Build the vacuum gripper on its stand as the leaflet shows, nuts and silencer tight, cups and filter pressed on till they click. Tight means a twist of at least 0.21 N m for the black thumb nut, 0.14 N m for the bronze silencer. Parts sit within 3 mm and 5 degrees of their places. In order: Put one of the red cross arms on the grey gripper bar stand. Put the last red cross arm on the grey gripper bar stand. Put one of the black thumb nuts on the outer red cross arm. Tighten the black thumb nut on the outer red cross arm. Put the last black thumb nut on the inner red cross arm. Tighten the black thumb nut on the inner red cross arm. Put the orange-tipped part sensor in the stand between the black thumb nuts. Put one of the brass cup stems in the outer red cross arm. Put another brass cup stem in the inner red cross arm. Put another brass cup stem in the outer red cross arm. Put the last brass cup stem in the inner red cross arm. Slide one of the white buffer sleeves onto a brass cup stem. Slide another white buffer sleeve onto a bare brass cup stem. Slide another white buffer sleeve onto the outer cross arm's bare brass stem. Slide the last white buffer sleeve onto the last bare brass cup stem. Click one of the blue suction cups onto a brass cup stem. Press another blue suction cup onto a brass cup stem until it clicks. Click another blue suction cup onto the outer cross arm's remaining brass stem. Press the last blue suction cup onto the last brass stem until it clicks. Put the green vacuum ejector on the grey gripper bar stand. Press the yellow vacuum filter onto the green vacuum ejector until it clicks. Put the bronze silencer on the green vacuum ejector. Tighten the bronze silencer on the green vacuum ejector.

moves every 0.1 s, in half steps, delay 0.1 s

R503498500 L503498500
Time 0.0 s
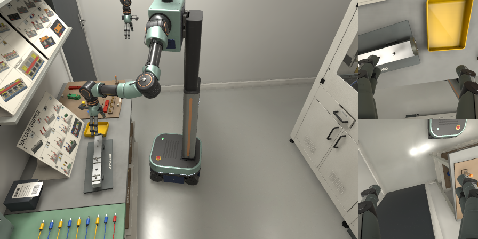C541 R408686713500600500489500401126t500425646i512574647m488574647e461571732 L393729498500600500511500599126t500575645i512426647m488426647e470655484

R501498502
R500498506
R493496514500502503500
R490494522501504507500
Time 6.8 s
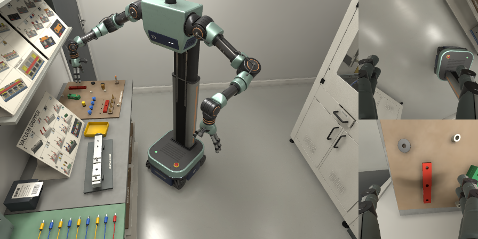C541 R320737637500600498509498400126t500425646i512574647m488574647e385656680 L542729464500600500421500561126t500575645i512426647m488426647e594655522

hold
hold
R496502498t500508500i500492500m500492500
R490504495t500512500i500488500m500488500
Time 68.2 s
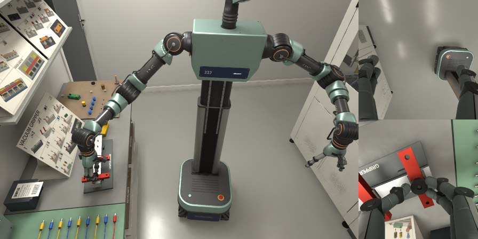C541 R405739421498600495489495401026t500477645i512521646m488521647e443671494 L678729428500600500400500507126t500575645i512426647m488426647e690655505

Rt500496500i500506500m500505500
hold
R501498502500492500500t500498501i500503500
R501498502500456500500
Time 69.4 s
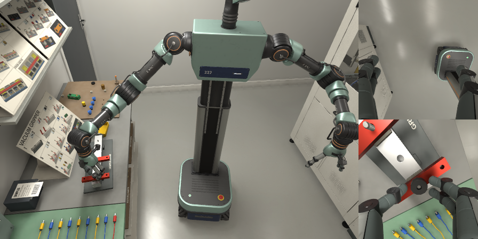C541 R404739421505600498600495492036t500473646i512526646m488526647e443669489 L678729428500600500400500507126t500575645i512426647m488426647e690655505

R500498500500390500500
R500498500500386500500
R500500500500384500500
R503500500500384500500
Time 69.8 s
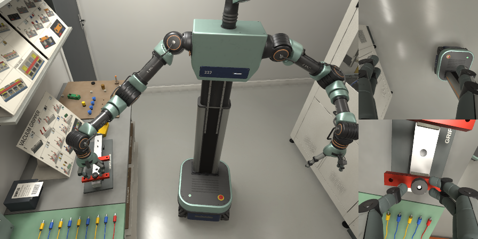C541 R404739420505600502580495560036t500473646i512526646m488526647e444668485 L678729428500600500400500507126t500575645i512426647m488426647e690655505

R503498500500386500500
R501498502500384500500
R501498502500382500500
R504498502500382500500
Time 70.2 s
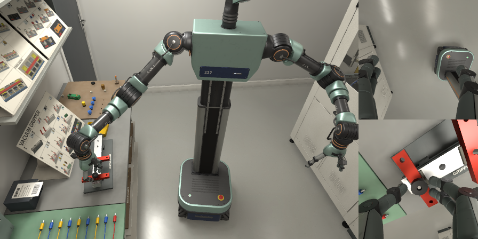C541 R405739420501600505495495600036t500473646i512526646m488526647e446668484 L678729428500600500400500507126t500575645i512426647m488426647e690655505

R504498502500384500500
R503498503500384500500
R501500504500380500500
R501498504500380500500
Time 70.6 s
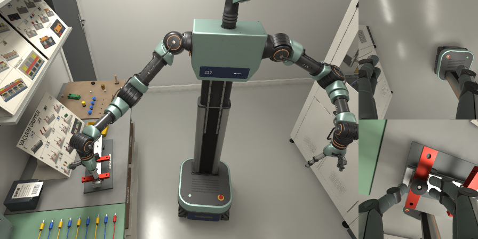C541 R405739420496600504420494560036t500473646i512526646m488526647e446670486 L678729428500600500400500507126t500575645i512426647m488426647e690655505

R501498504500380500500
R501498504500384500500
R501500504502384499500
R500498506502384499500t500504500i500496500m500495500
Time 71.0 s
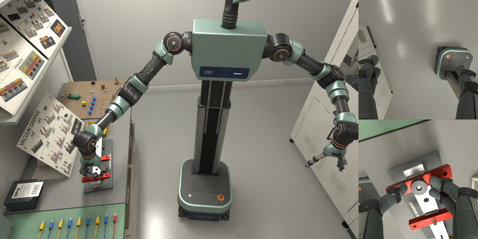C541 R405739421494600501403494478036t500473646i512526646m488526647e445672490 L678729428500600500400500507126t500575645i512426647m488426647e690655505

R500498506499382498500t500505500i500495500
R498498504499390498500t500505500m500495500
R498500504500430500500t500505500i500495500m500495500
R500498503500480500500t500505500i500495500m500495500
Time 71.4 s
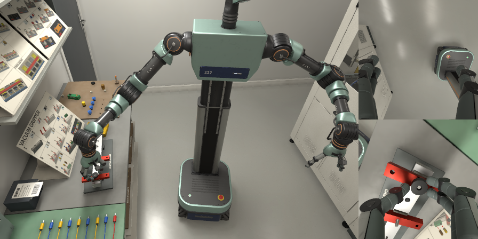C541 R405739421495600497434495425024t500478646i512520646m488520647e444672493 L678729428500600500400500507126t500575645i512426647m488426647e690655505

R501498502500544500500t500502499i500499499m500498499
R502498499500592500500t500506498i500496499m500496499
R502498499500614500500t500510496i500493498m500492497
R502498499500620500500t500511496i500493498m500491497
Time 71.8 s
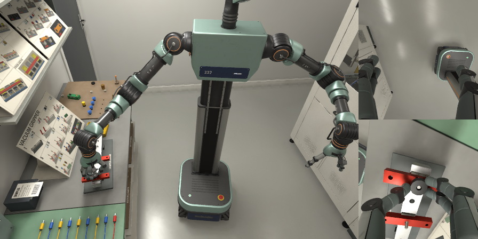C541 R405739421495600500405495469021t500480645i512518646m488519647e445672491 L678729428500600500400500507126t500575645i512426647m488426647e690655505

R500498500500622500500t500511496i500493498m500490497
R500498500498620501500i500492498
R500498500498618501500
R500498500500618500500i500493498
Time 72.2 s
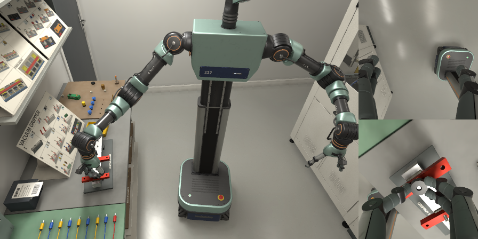C541 R405739420497600504422495563019t500481645i512517646m488518646e446671488 L678729428500600500400500507126t500575645i512426647m488426647e690655505

R498498501500622500500
R498498501500618500500
R498498501500618500500
R498498501500620500500
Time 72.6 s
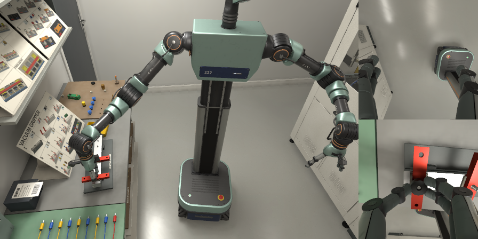C541 R405739420501600505499495600019t500481645i512517646m488518646e446669484 L678729428500600500400500507126t500575645i512426647m488426647e690655505

R497498503500620500500
R497498503500616500500
R498498504500616503500
R498498504500612503500
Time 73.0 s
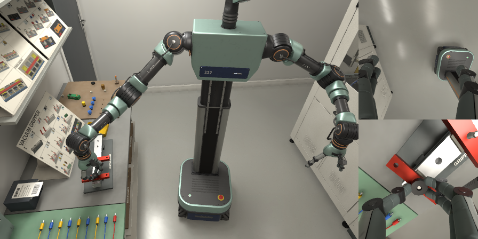C541 R404739420504600502575495566019t500481645i512517646m488518646e445668485 L678729428500600500400500507126t500575645i512426647m488426647e690655505

R498498504500612500500
R498498504500614500500
R500498503500612500500
R501498504498614501500
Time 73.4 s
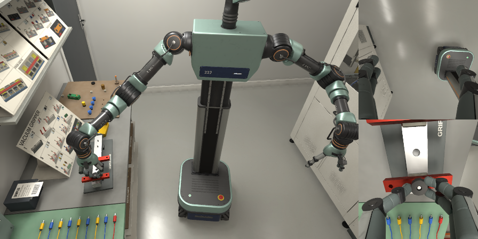C541 R404740421505600498599495489019t500481645i512518646m488518646e444669488 L678729428500600500400500507126t500575645i512426647m488426647e690655505

R501498504498612501500
R501498504500610500500
R501498504500608500500
R501498504500606500500
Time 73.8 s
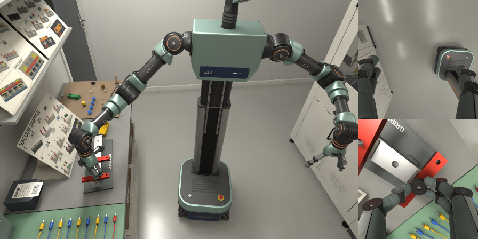C541 R405740421502600496568496427019t500481645i512518646m488518646e443670492 L678729428500600500400500507126t500575645i512426647m488426647e690655505

R503498503500606500500
R503498503500610500500
R503498503498598501500t500507498i500494498m500494498
R501496502498560501500t500502499i500498499m500498499
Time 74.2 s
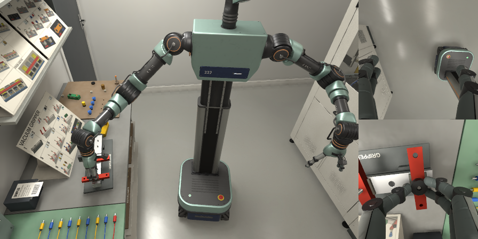C541 R405740421498600495499495400019t500481645i512517646m488518646e443671494 L678729428500600500400500507126t500575645i512426647m488426647e690655505

R500496503499522498500t500499500i500501500m500501500
R500496503t500498500i500503500m500502500
Rt500497500i500504500m500503500
Rt500496500i500505500m500505500
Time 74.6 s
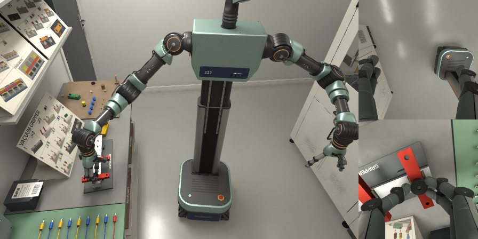C541 R405739421498600495489495401024t500478645i512520646m488520647e443671494 L678729428500600500400500507126t500575645i512426647m488426647e690655505

Rt500494500i500506500m500506500
Rt500496500
R501498502500482500500
R500498503500442500500
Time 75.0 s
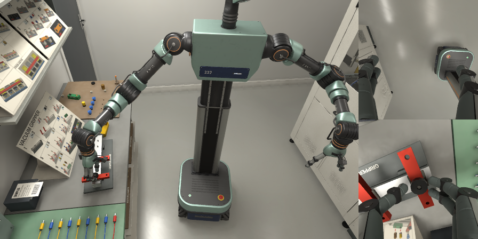C541 R405739421498600495494495400035t500473645i512526646m488526647e443671494 L678729428500600500400500507126t500575645i512426647m488426647e690655505

R497498503500410500500
R497498503500396500500
R498498501500390500500
R500498500500392500500
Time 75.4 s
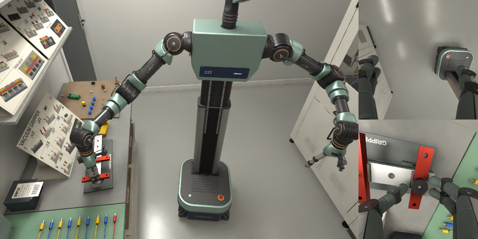C541 R404739421502600495569495428035t500473645i512526646m488526647e442670493 L678729428500600500400500507126t500575645i512426647m488426647e690655505

R500500500500392500500
R500498500500394500500
R498498501500394500500
R498498501500392500500
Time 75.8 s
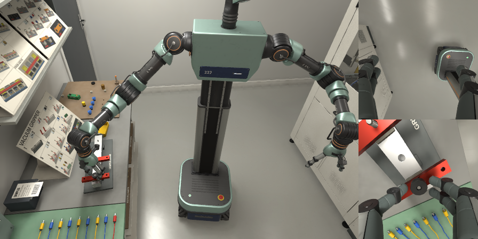C541 R404739421505600498599495488035t500473645i512526646m488526647e443669489 L678729428500600500400500507126t500575645i512426647m488426647e690655505

R500498500500388500500
R502498499500388500500
R502500499500386500500
R503498500500386500500
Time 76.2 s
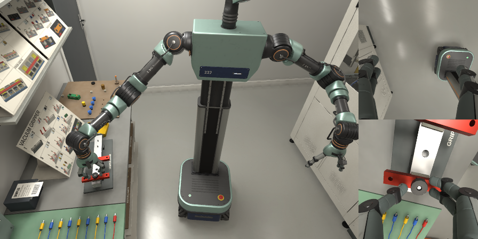C541 R404740420505600503568495573035t500473645i512526646m488526647e445668485 L678729428500600500400500507126t500575645i512426647m488426647e690655505

R501498502500384500500
R501498502500384500500
R503498500500382500500
R504498502500384500500
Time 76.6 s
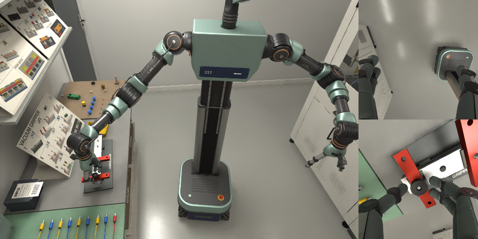C541 R405739420500600506490494599035t500473645i512526646m488526647e446669484 L678729428500600500400500507126t500575645i512426647m488426647e690655505

R503498503499382498500
R503498503499380498500
R501498504500380500500
R501498504500380500500
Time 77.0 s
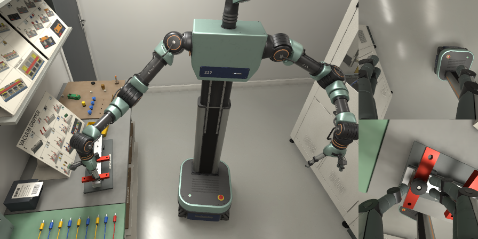C541 R405739420496600504417494555035t500473645i512526646m488526647e446670487 L678729428500600500400500507126t500575645i512426647m488426647e690655505

R501498504500382500500
R501498504500384500500
R501500504500382500500
R500500506499382498500t500504500i500496500m500495500
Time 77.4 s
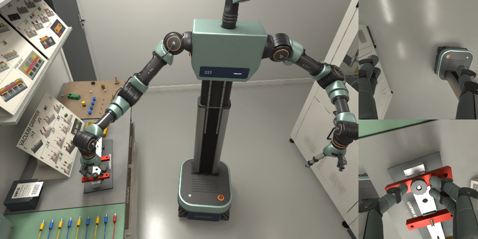C541 R405739421494600501402494482035t500473645i512526646m488526647e445672491 L678729428500600500400500507126t500575645i512426647m488426647e690655505

R500498506502382499500
R498498504502398499500i500496500m500495500
R500498503500446500500t500504500i500496500m500495500
R501498502500502500500t500504500i500496500m500495500
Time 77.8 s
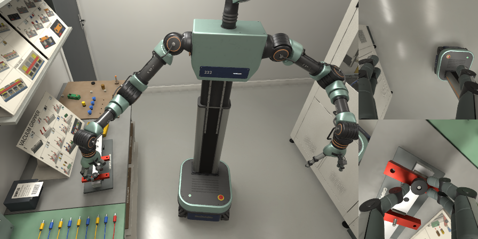C541 R405739421495600497434495425025t500478645i512521646m488521647e444672493 L678729428500600500400500507126t500575645i512426647m488426647e690655505

R500498500500558500500t500504500i500496500
R502498499499596498500t500500501i500501500m500499499
R503498500498610501500t500503499i500499500m500497499
R501500502500616500500t500507497i500496498m500495498
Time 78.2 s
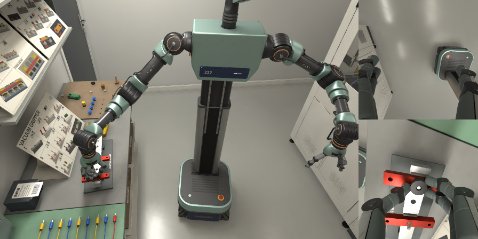C541 R405739421494600500403495474024t500479646i512520646m488519647e445672491 L678729428500600500400500507126t500575645i512426647m488426647e690655505

R500498500500614500500t500511496i500493498m500492498
R499498498500614500500t500509497i500494498m500493498
R499498498498614501500t500509497m500492498
R497498500498616501500t500510496i500494498m500492497
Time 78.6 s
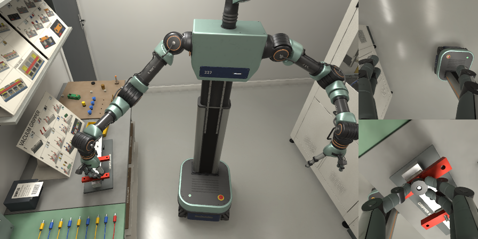C541 R405740420496600504417495555021t500480645i512519646m488519646e446671487 L678729428500600500400500507126t500575645i512426647m488426647e690655505

R497498500500614500500
R497498500500612500500t500511496i500493498m500491497
R497498503500612500500
R497498503500612500500
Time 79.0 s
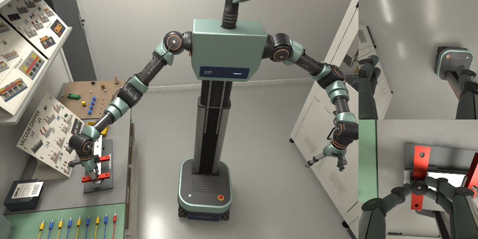C541 R405740420501600505484495599021t500480645i512519646m488519646e446669484 L678729428500600500400500507126t500575645i512426647m488426647e690655505

R497498503501616502500
R497498503501614502500
R498498504498616501500
R498498504498596501500
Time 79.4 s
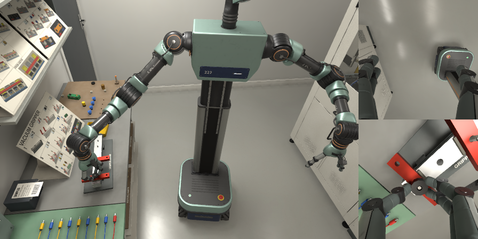C541 R404740420504600502571495571021t500481645i512519646m488519646e445668484 L678729428500600500400500507126t500575645i512426647m488426647e690655505

R498498504500554500500
hold
hold
R500496503500522500500
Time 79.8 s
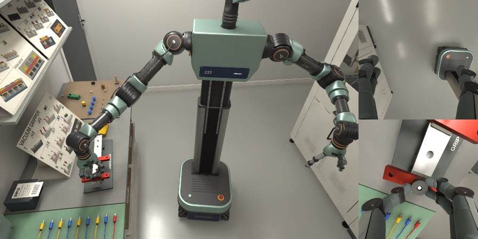C541 R404740420505600502581495559021t500481645i512519646m488519646e445668485 L678729428500600500400500507126t500575645i512426647m488426647e690655505

R498496504500542500500t500518493i500488496m500485495
R498498504500550500500t500524488i500483493m500480492
R500498506498552501500t500525488i500482493m500479492
R501496504498554501500
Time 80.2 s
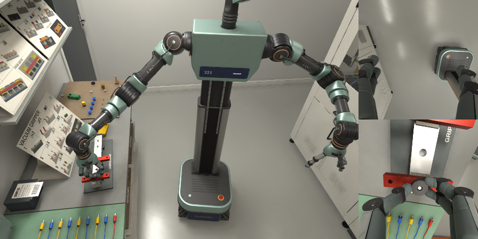C541 R404740421505600500597496525019t500482644i512518645m488519646e444668487 L678729428500600500400500507126t500575645i512426647m488426647e690655505

R500496503500552500500m500478492
R500496503500552500500
R501496504500552500500
R501496504500552500500
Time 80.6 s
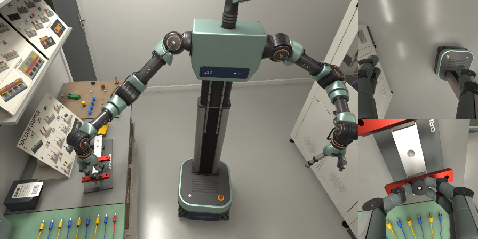C541 R404740421505600498600495492019t500482644i512518645m488519646e443669489 L678729428500600500400500507126t500575645i512426647m488426647e690655505

R500496503500552500500
R500496503500554500500
R501496504500552500500
R500496503498552501500
